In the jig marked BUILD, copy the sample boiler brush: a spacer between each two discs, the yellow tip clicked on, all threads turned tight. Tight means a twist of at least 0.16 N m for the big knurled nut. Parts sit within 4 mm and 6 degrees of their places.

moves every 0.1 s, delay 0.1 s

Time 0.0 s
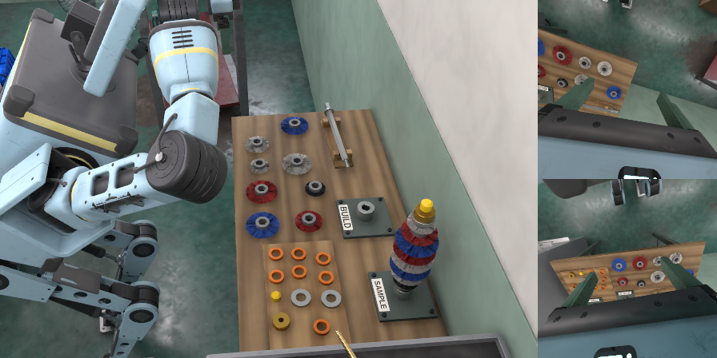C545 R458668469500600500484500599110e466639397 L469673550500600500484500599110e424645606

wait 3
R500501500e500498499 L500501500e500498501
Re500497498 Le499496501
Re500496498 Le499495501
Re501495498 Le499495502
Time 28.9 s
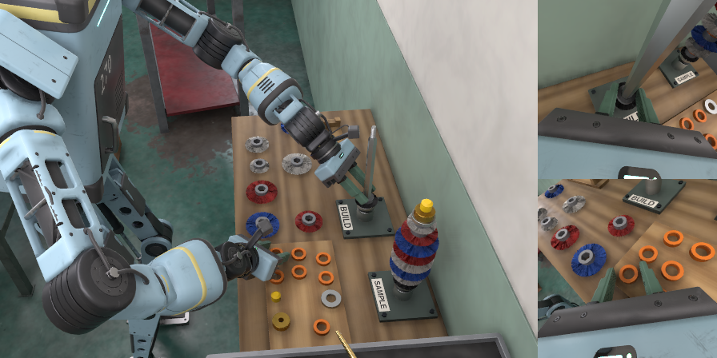C545 R501737434549562562579500438042e435656354 L555723460567561459448500415031e466668536

hold
R500501500500500500460 L498500500500500500511
R500501500500500500460
R500500500500500500460
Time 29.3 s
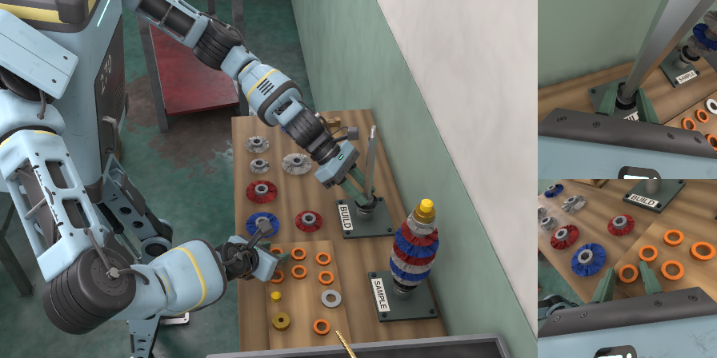C545 R501738434549562562579500438042e435656354 L554724460567561459448500415042e466668536

hold
hold
R500500500500500500464
R500499500 L500499501
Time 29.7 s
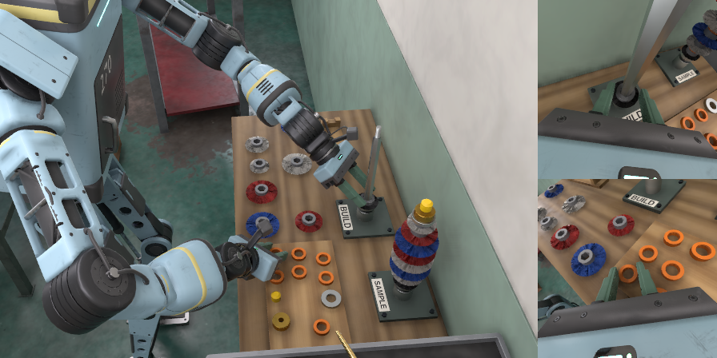C545 R501737434549562562579500438032e435656354 L554723460567561459448500415042e466668537

R500493500 L495497504
R501485501 L488495508e496508519
R506472503500501500500 L477492515e492513534
R511461506500502500500 L468489523e488514545
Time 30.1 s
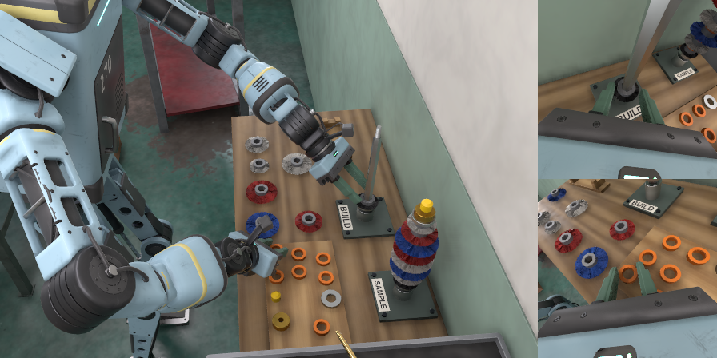C545 R502731434549561562578500438032e437651352 L549721464567561459448500415042e465671545

R519456510500502500500 L463492531500501500500e484514552
R526455513500503500500 L462497536500502500500e481511552
R529456515500504501500 L462504539500503501500e478509552
R529455514500504500500e521472508 L465506540500503500500
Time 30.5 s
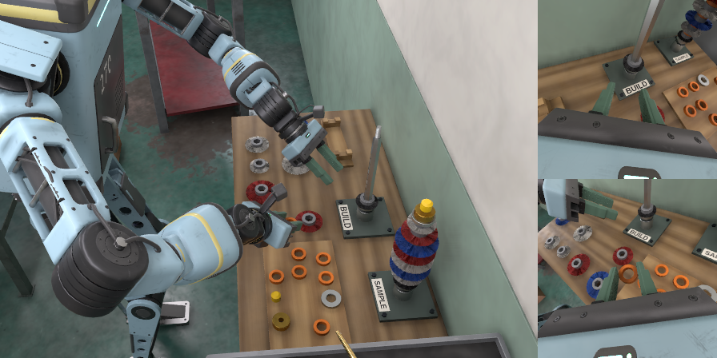C545 R512712439552562559575500434032e446638353 L532719478566562457446500416042e457676567

R529455514500504500500e520473509 L464509542500503500500
R529455514500504500500 L464508541500503500500
R528456515500504500500 L465508541500503500500
R529454515500504499500 L465507541500503500500
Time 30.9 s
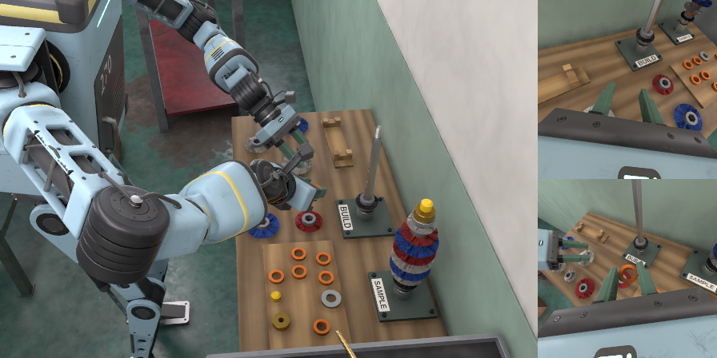C545 R524692445555562556571500430032e454625357 L517722496565561455442501418042e445676587

R529455515500504500500 L464509542
R529455514500504500500 L464508541500502500500
R531457516500504500500 L465508541500503500500
R533462517500504500500 L465508541500503500500
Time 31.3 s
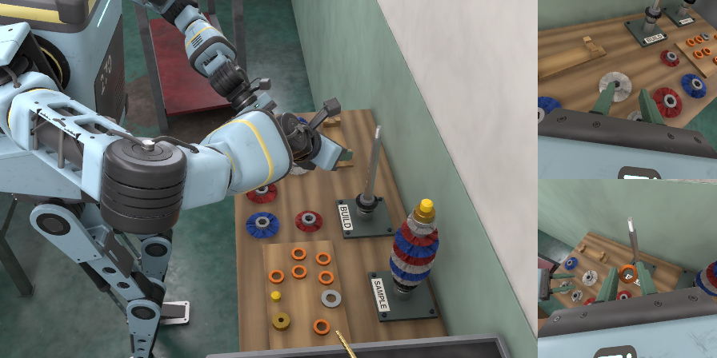C545 R537673451558562553567500426032e462610366 L501726514563562453439501420042e430671604

R536473518500504500500 L467508538499503500500
R536484518500504499500 L470507534500503500500
R528494515 L479505526
R518499509500502500500 L487502516500501500500
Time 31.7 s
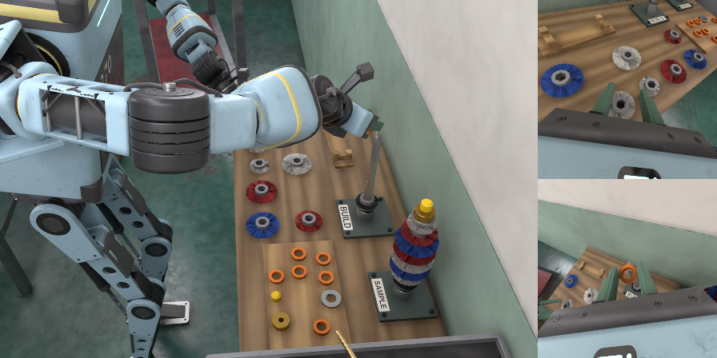C545 R551666459561562550563500423032e470603379 L489729529561562450437501423042e418663615

R509500503 L494501507
hold
hold
hold
R502506503 L500501500
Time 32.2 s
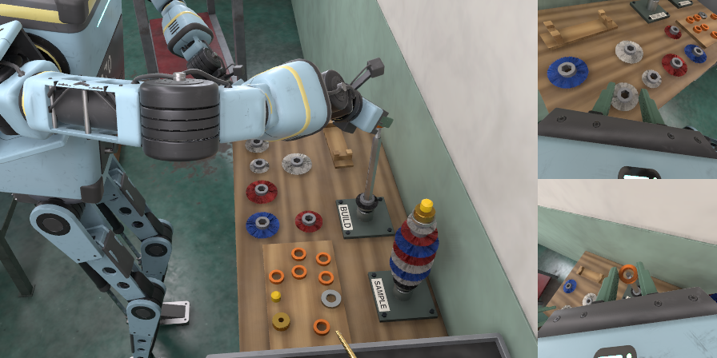C545 R553665460562562549562500422032e471603381 L487729531561561450436500423042e416662616

R503512504 L500502499
R502520503 L501503499
R502526501 L502504498
R501531500 L503506497
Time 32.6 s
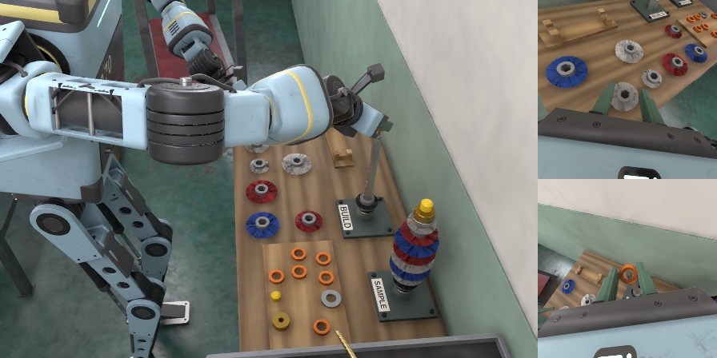C545 R554672461561562549562500422032e473609382 L487730530561561450436500423042e417663616

R500534500 L503507497
R500540500 L503508497
R500547500 L503509498
R500551499 L502508498
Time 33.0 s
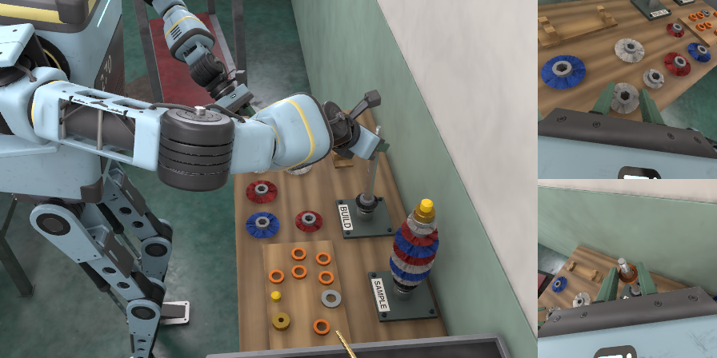C545 R554688461561562549563500422032e474623383 L489733529561561450436501423042e417665614

R499551499 L502507498
R499549500 L501506499
R499546500500499500500 L501505499
R499538500 L500505500
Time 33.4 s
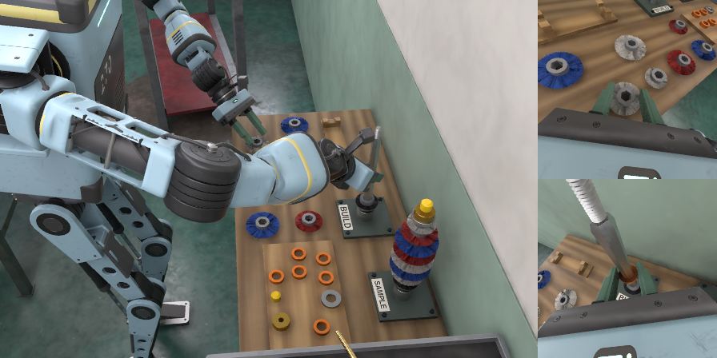C545 R554710461561562549563500422032e473640387 L489736528561562450436500423042e418667612

R500528500 L500505500
R500520500 L500504500
R500513500 L500502500
R499506500
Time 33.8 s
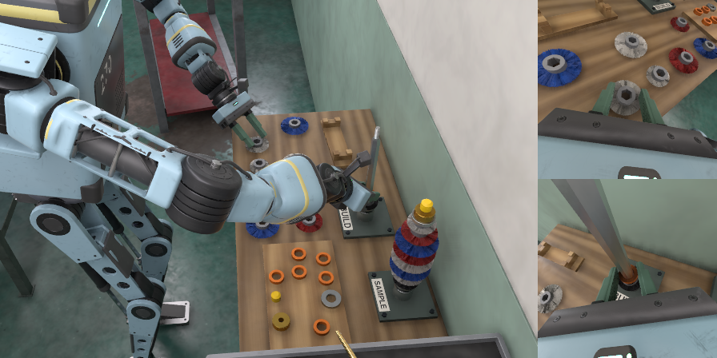C545 R554721461561562550563500423032e472647390 L489738528561561450436500423042e417668612

hold
L500501500
R500502499500500500510 L500501500500500501460
L500500500500500501460
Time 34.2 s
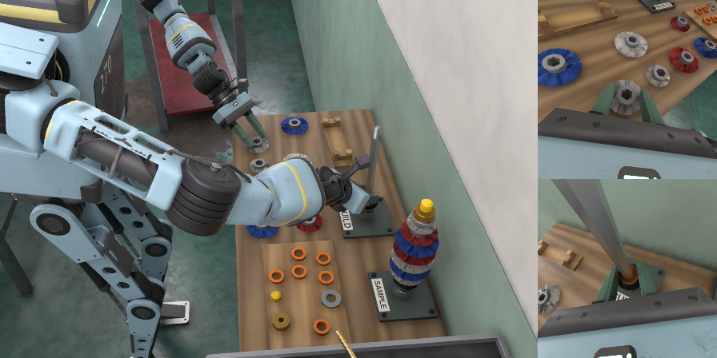C545 R554721461561561550563500423032e472647390 L489738528561562450436500423042e418668612

R500501500 L500500500500500500462
L500500500
R499499500 L500498500
R496498496 L501492500
